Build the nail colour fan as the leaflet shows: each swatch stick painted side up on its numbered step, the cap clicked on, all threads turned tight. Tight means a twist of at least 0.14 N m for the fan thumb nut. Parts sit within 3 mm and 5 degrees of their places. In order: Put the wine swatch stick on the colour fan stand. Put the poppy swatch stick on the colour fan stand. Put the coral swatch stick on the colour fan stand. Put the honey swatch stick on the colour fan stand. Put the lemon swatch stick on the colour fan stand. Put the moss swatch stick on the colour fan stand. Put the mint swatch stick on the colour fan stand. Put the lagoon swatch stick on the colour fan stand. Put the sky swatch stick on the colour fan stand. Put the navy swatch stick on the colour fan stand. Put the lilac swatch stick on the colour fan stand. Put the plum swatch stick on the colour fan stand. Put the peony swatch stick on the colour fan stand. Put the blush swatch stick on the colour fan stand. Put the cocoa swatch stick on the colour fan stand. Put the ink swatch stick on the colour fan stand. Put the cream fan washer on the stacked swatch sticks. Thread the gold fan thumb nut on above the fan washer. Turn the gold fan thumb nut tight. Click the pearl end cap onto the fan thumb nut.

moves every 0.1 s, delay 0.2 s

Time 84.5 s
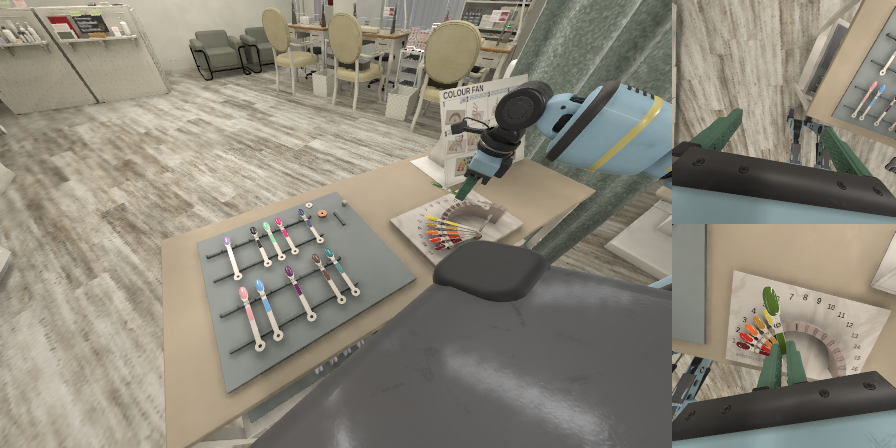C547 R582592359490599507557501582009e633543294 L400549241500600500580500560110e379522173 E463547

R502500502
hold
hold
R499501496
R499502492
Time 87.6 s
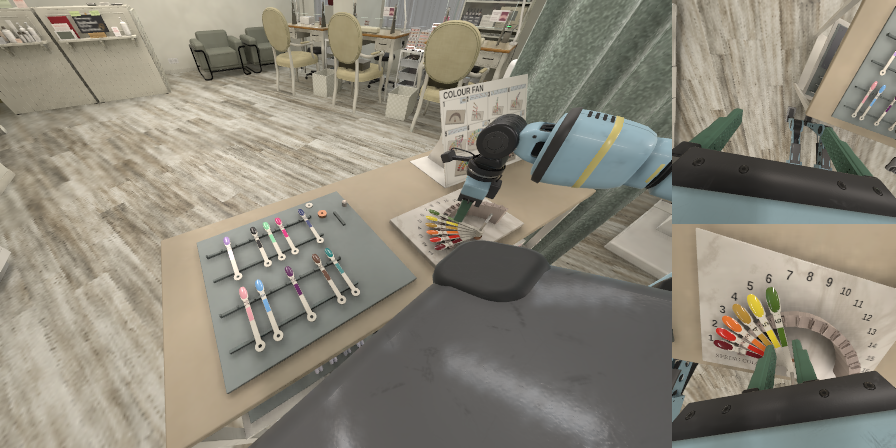C547 R584602354501600500556500583024e632543296 L400549241500600500580500561110e379522173 E463547

R455482496500504500500
R448494495500505500500
R447502494500506500500
R447504494500506500500
R447503494501506500500
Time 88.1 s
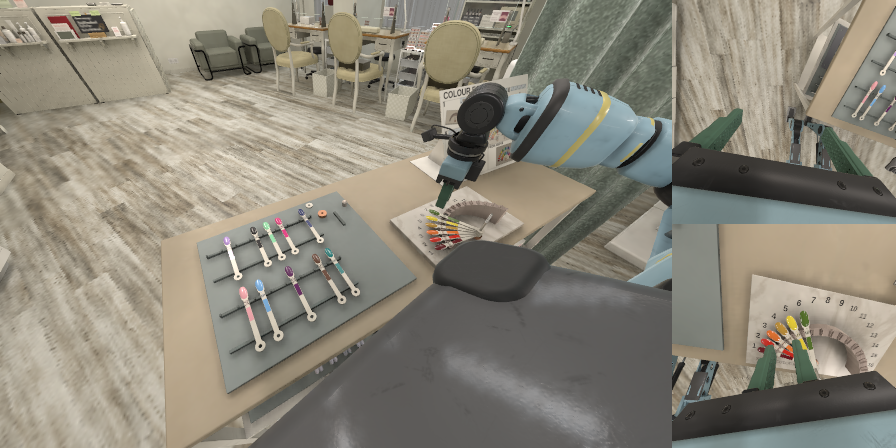C547 R561594352500600500563500578024e624543309 L400549241500600500580500560110e379522173 E463547

R446503494501506500500e466499531
R446504494500505500500e461498531
R447503495500505500500e460499528
R447504494500506500500e457501526
R446503494501506501500e455500523
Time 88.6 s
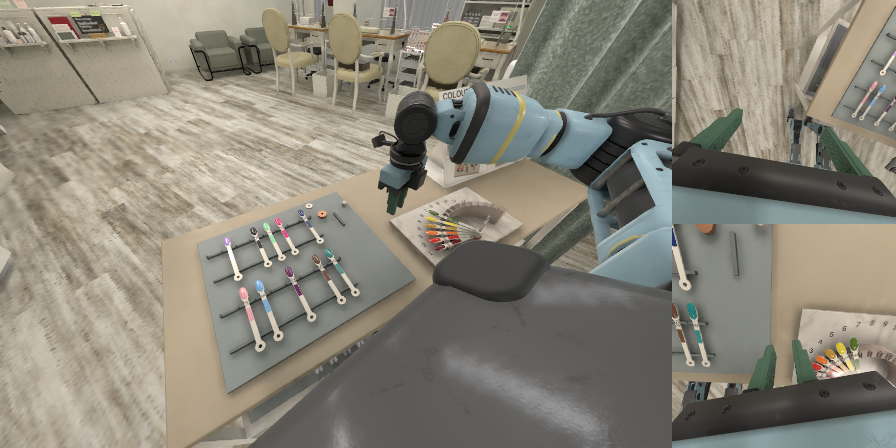C547 R532596349501600500571500571024e604543325 L400550241500600500580500560110e379522173 E463547

R447503494501506501500
R447503494500506501500
R446504494500505500500
R446503494501505500500
R446503494501506501500e448500507
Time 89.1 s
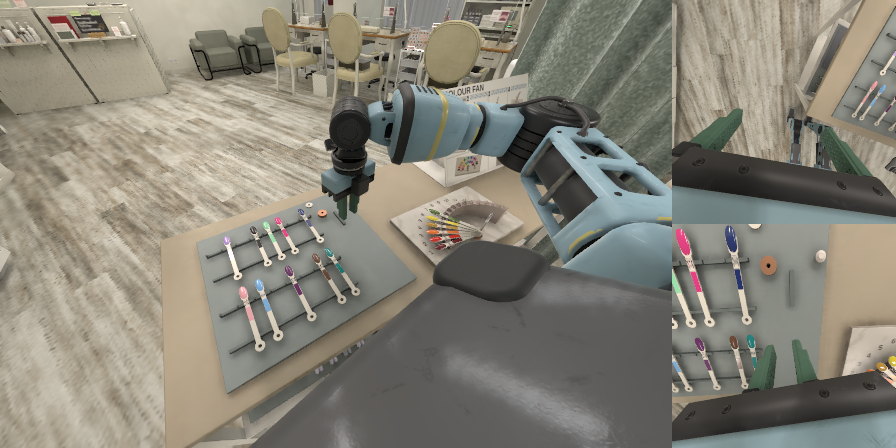C547 R502597346501600499578500562024e578543336 L400549241500600500580500561110e379522173 E463547

R446504494500506501500e449499503
R447507494500506500500
R448510494501506500500
R453518494501505501500
R459525496501505501500
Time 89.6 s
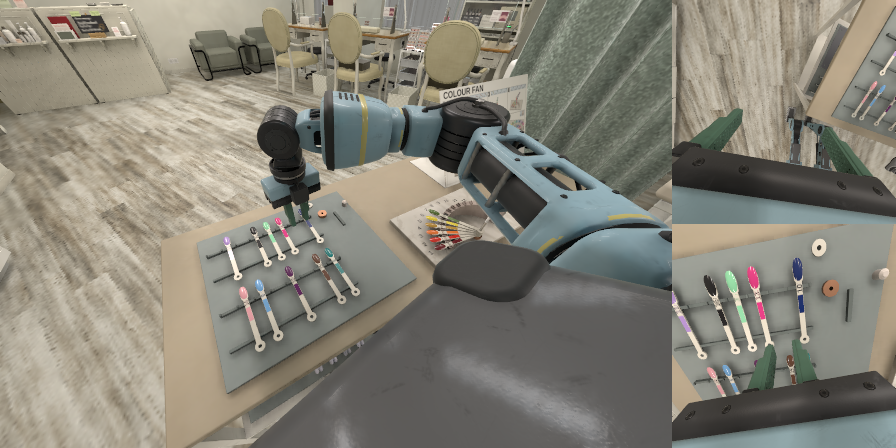C547 R473601343501600499585499553024e549545337 L400549241500600500580500561110e379522173 E463547

R472527497500504500500
R486522499
R496514500
R500506500
hold
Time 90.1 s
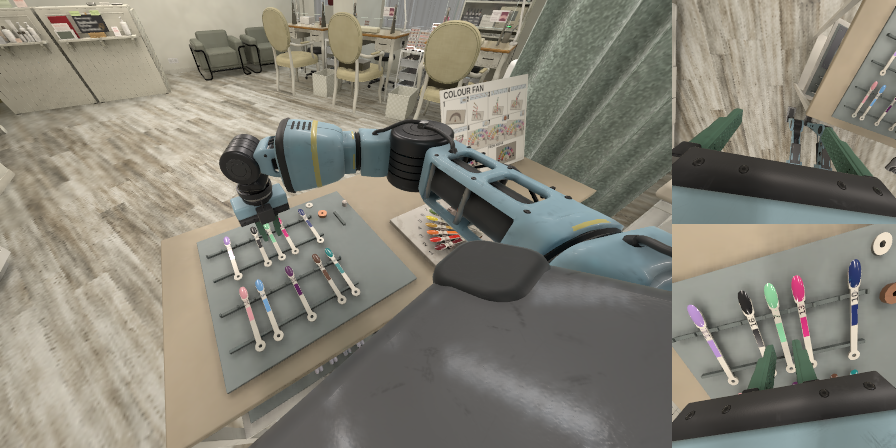C547 R460612341501600499588499548024e535551334 L400549241500600500580500560110e379522173 E463547

hold
hold
R499505502e499500499
R499511503e498501499
R499512502
R500510502
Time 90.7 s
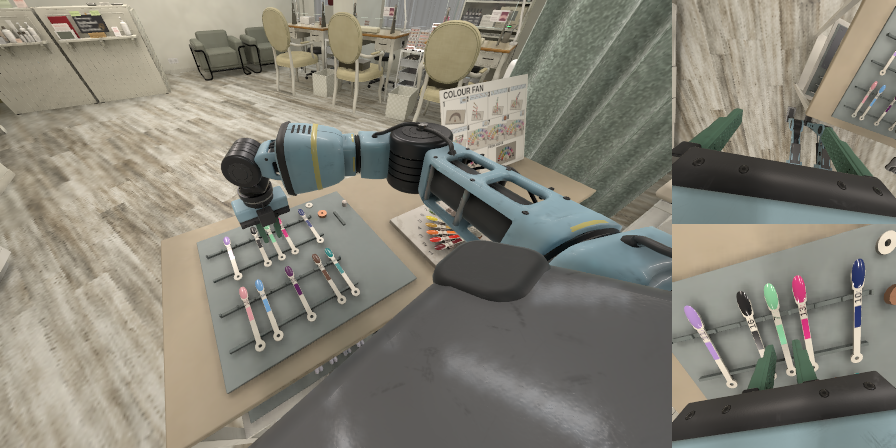C547 R459614342501600500587500548024e535552333 L400550242500600500580500560110e379522173 E463547

R499506501
R500504500
hold
hold
R500500500500500501476
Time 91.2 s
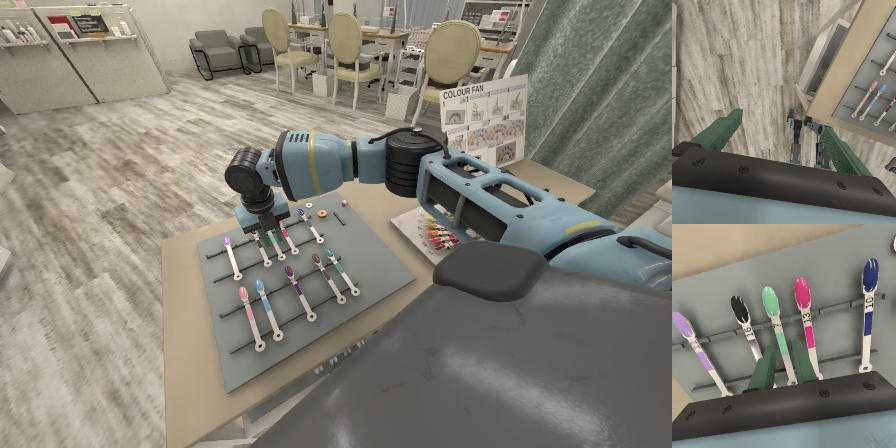C547 R459618342501600500587500548024e535553333 L400549241500600500580500561110e379522173 E463547

hold
R500500500500500500500
hold
hold
hold
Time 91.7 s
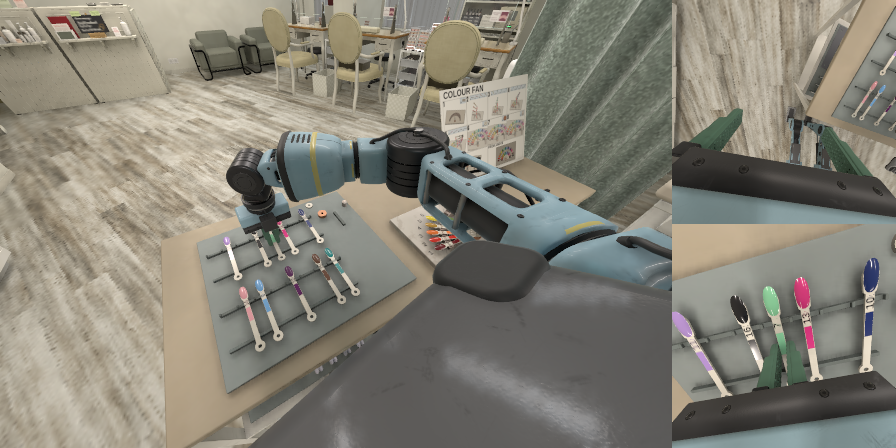C547 R459618342500600500587500548009e535553333 L400549241500600500580500560110e379522173 E463547

R500493500
R501484500
R505471501500499500500
R512463503501498500500
R525463505501498501500
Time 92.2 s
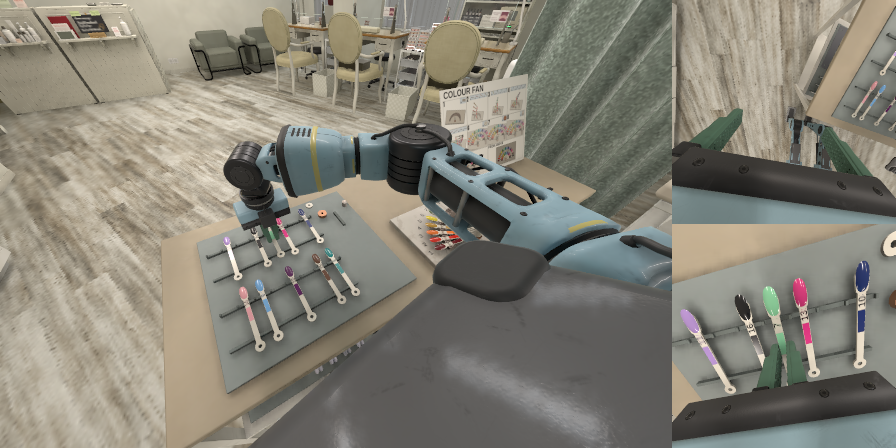C547 R460611342500600500587500549009e536550334 L400549241500600500580500560110e379522173 E463547

R538469506500498501500e539482509
R546477507500497500500
R549484508501496500500
R551491508501497500500
R551494508500497500500
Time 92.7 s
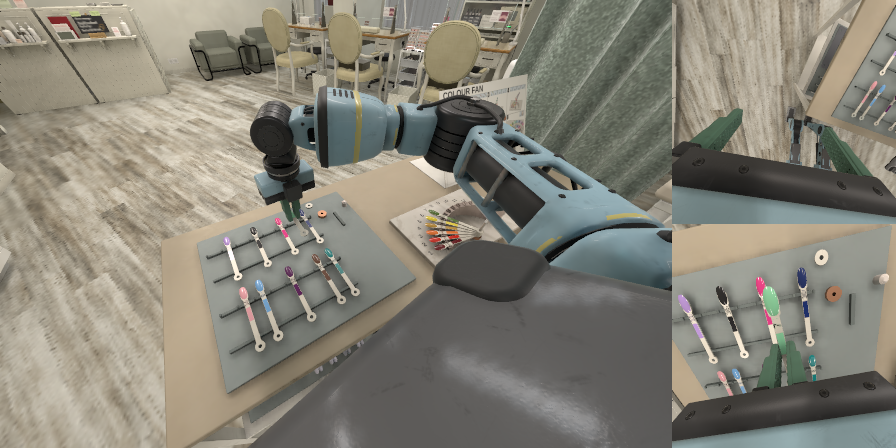C547 R480596346498600502584500554009e558543338 L400550242500600500580500560110e379522173 E463547

R553495509500497500500
R552495508501497501500
R552495508501497501500e551496487
R552496508500497500500e549496484
R552496508500497500500e546499481
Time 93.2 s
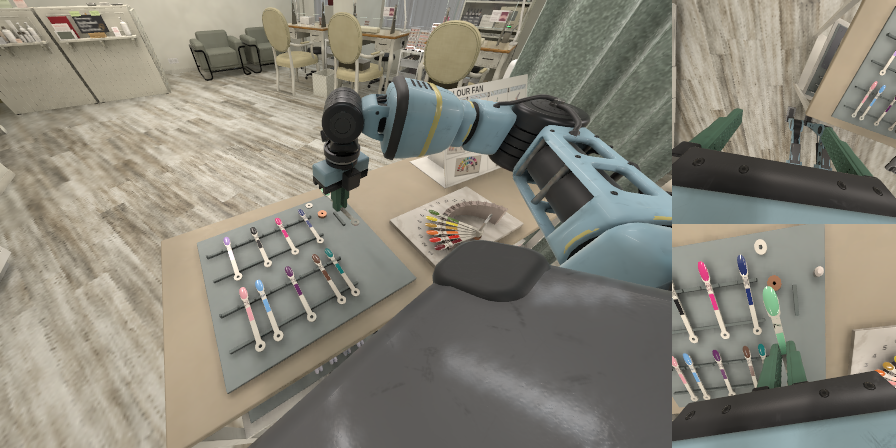C547 R509593350496600504581500558009e586542334 L400550241500600500580500560110e379522173 E463547

R553496508501497500500e545500478
R551497508501497501500
R551498508500497501500
R552498509501497501500
R553500508501497500500
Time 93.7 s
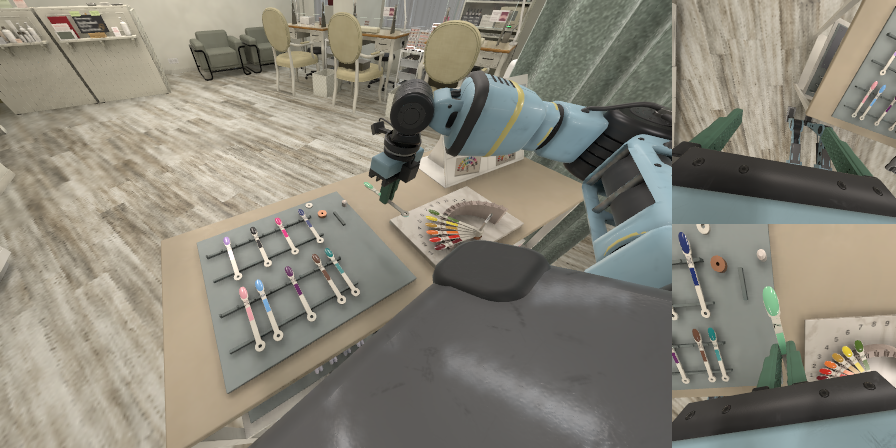C547 R537591354494600506578501563009e610542321 L400549241500600500580500560110e379522173 E463547

R552501508501497500500
R551501508501497501500
R551502508501497501500
R551502508500497500500
R549502508501497500500e517502475
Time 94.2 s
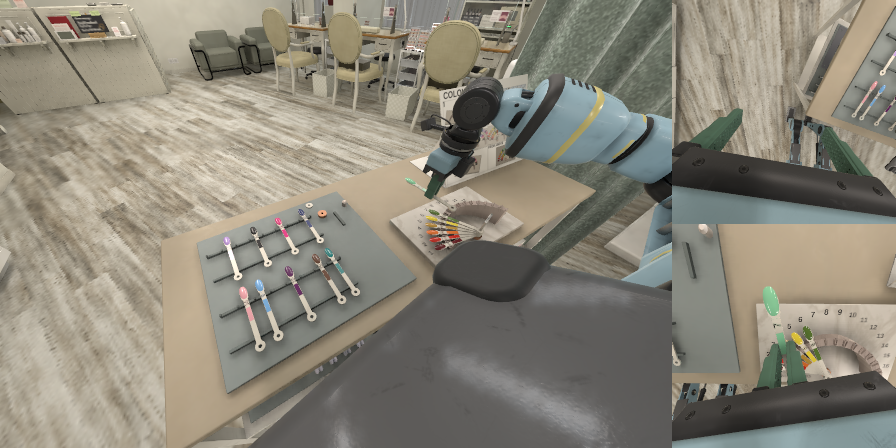C547 R566591359493599508574500568009e627542304 L400549241500600500580500560110e379522173 E463547

R544502507501497501500e514504479
R532501505
R520500504
R510501502
hold
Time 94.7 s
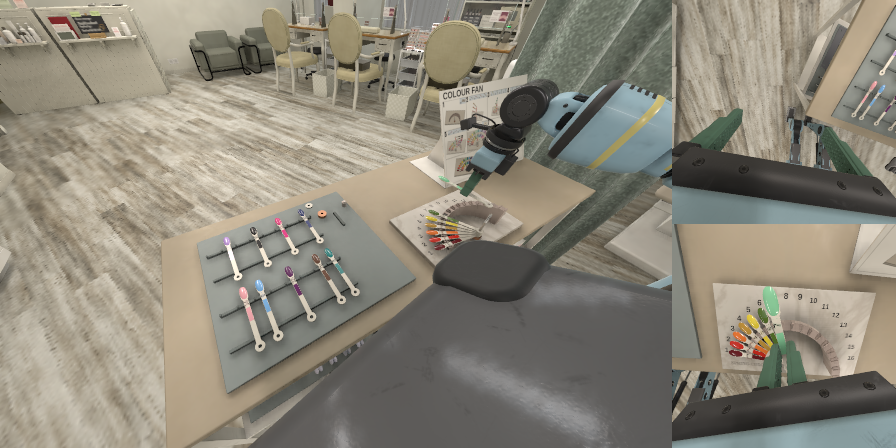C547 R586592362491599508571500570009e634543294 L400550242500600500580500560110e379522173 E463547

hold
hold
R499501497
R498502493
R497503489
R496504487
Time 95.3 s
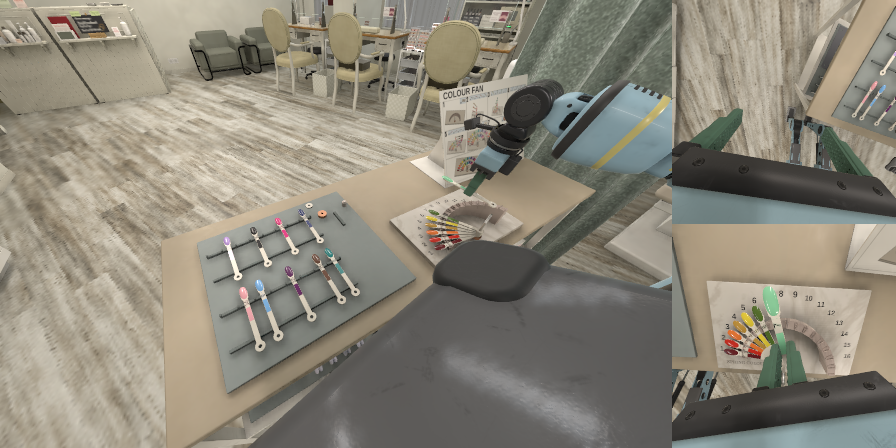C547 R587592362492599508571500570009e634543293 L400550242500600500580500561110e379522173 E463547

R498506490
R499508496
R500509499
R500510500
R501515500
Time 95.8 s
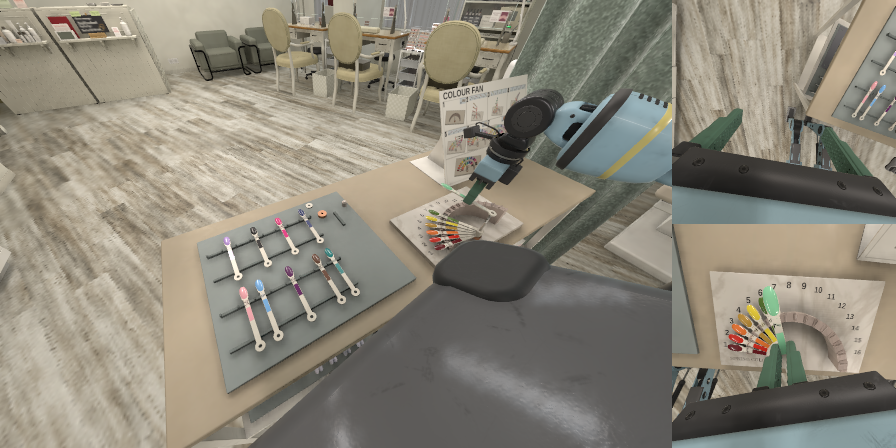C547 R586596357492599508571500570009e635543290 L400550242500600500580500561110e379522173 E463547

R501521500
R500525500498499498500
R500526500496499495500
R500521500495500494500
R500514500495500494500
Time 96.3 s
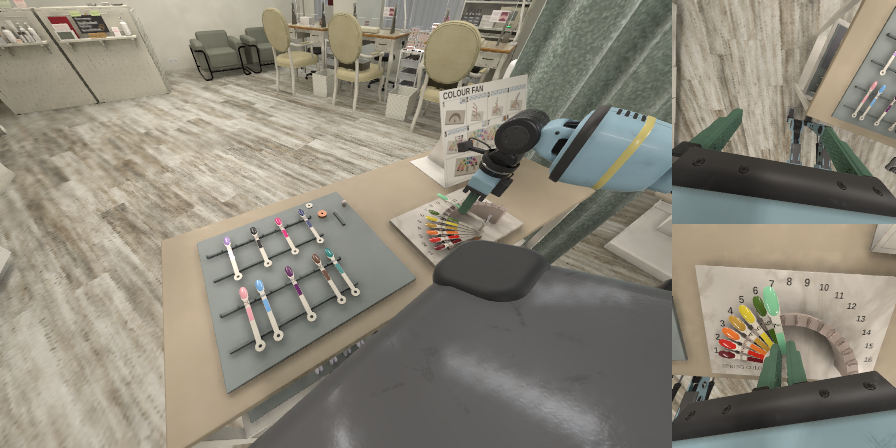C547 R586606357494600506570500571009e634543293 L400550242500600500580500560110e379522173 E463547

R500506500497500496500
hold
R500500500
hold
R500501500499500500515
hold
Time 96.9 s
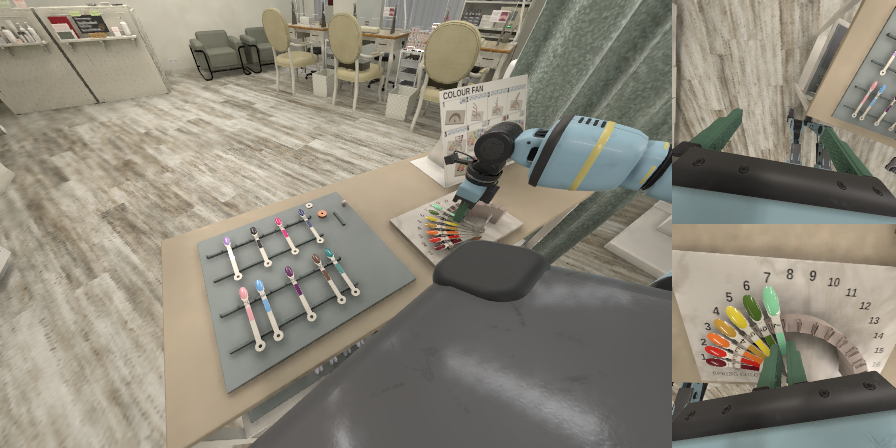C547 R586611357501600500571499571009e632543297 L400550242500600500580500560110e379522173 E463547

R500501500500500500500
hold
R500499500
R500493500
R499484500
